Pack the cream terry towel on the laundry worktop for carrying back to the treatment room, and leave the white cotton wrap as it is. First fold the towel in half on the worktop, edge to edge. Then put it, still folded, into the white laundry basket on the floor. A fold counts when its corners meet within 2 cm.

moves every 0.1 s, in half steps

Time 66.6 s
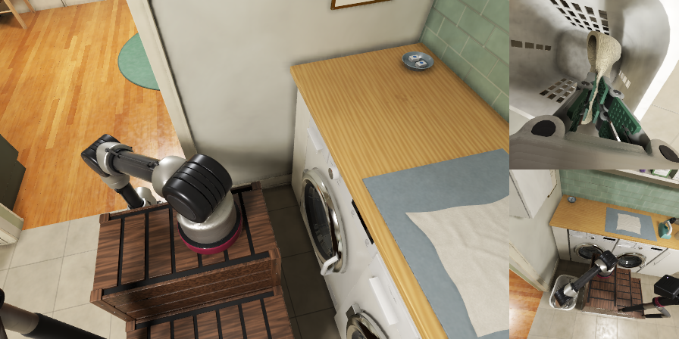C552 R378831430526596504405527484006

R565582515
R575578514
R580576516
R582572517500500502540
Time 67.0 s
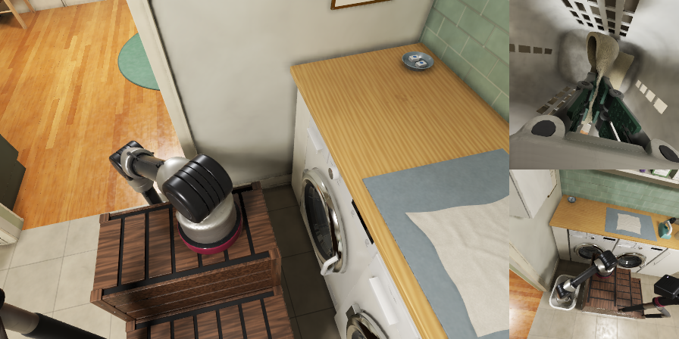C552 R393848433527596504405527484006

R590558519500500502540
R598542520500500502540
R604524522500500502540
R606508521500500502540
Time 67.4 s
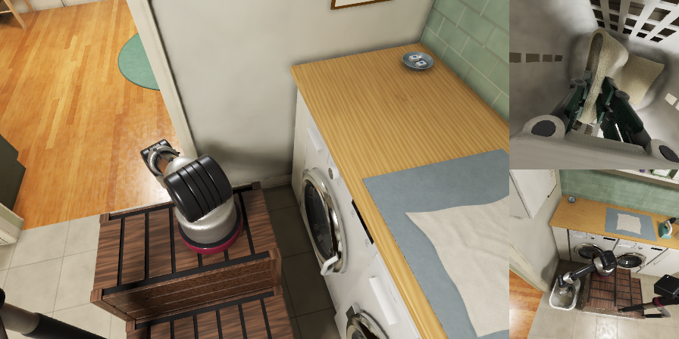C552 R413857437526596504405527484031

R598494518500500502526
R583482513
R563458511
R543442507
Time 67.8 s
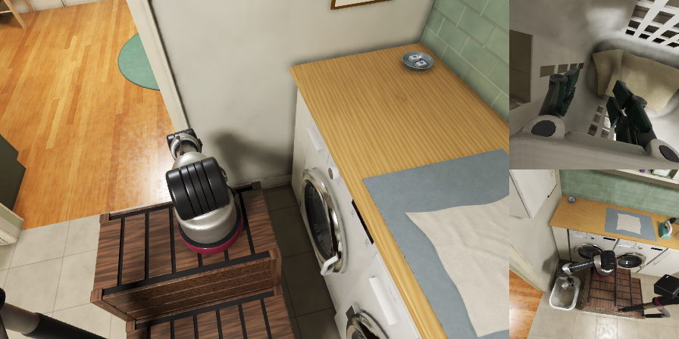C552 R430854439525597504405525484056

R523456506
R508482501
hold
hold
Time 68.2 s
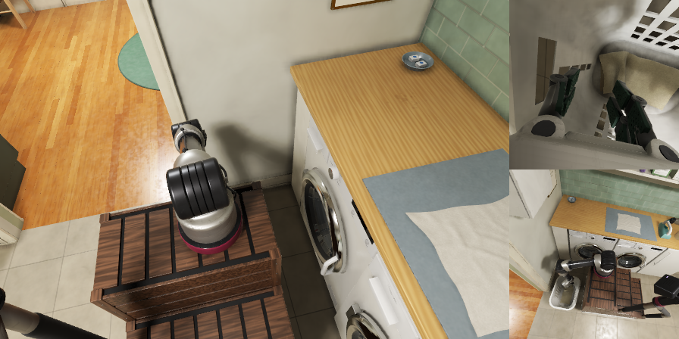C552 R433849440525597504405525484056

hold
hold
R498496498
R496496498
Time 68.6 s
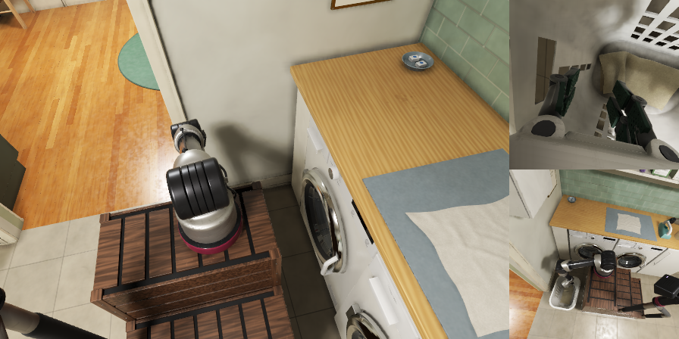C552 R433849440525597504405526484056

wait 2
R500498500
hold
R498478498
R496434498
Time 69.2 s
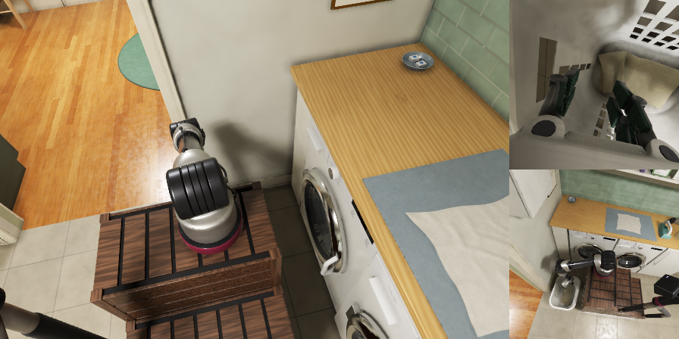C552 R432846440525597504405526484056

R492398499502500500514
R488384499
R486386497500500498528
R482386495498500498500
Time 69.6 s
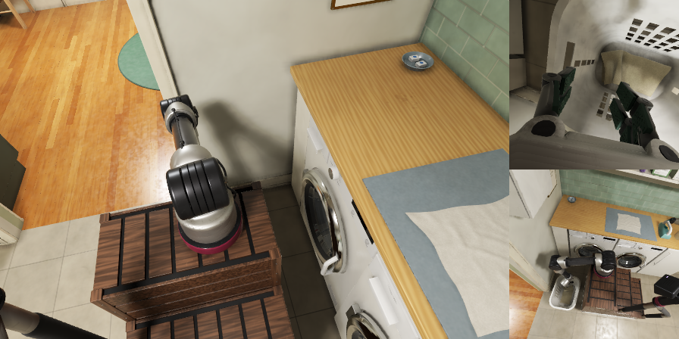C552 R430823440525597505405526484079

R475388494498500500530
R471388494
R467390495498500498517
R465390493498500498500
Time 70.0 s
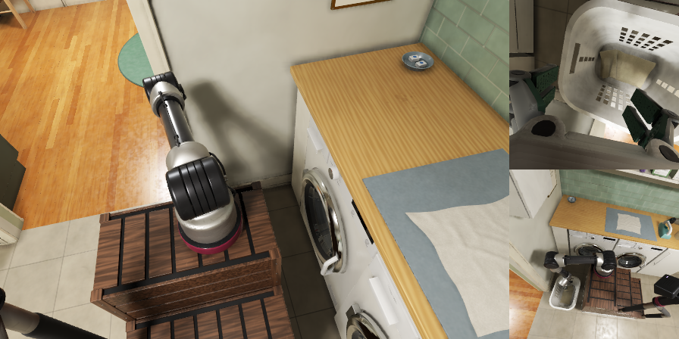C552 R424800439525597505405526484112

R467396493
R471410492
R479434494
R490466497
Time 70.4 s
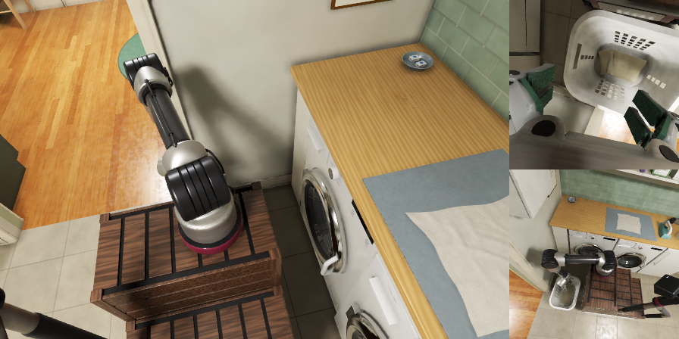C552 R419784438525597505405526484112

hold
hold
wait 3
R502496498
hold
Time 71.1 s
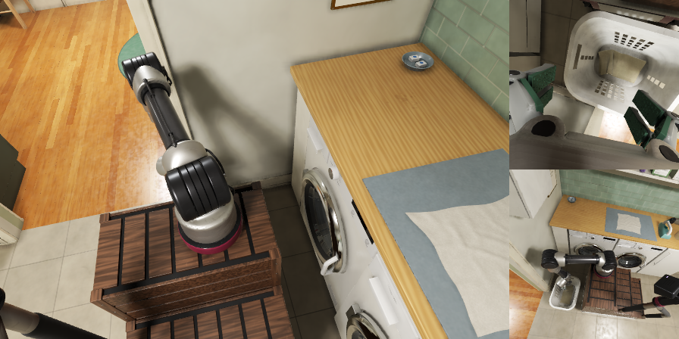C552 R418784438526597504405526484112

hold
R502498500
hold
hold
hold
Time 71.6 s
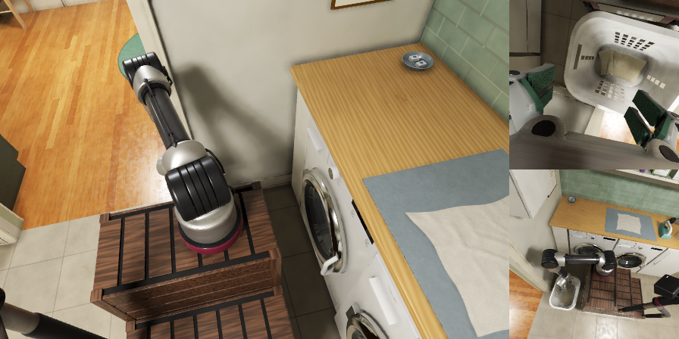C552 R419784438526597504405526484112

hold
hold
hold
hold
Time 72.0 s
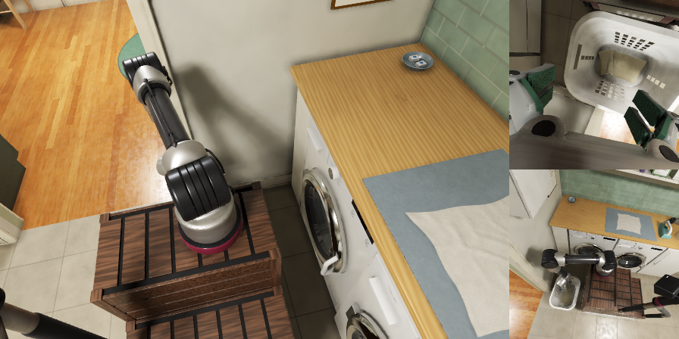C552 R419784438526597504405526484112

hold
hold
hold
hold
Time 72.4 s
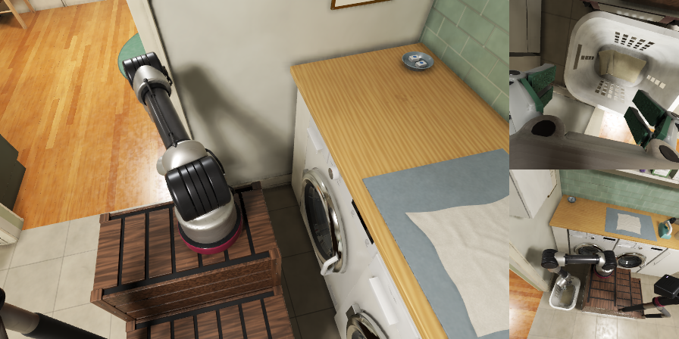C552 R419784438526597504405526484112

done
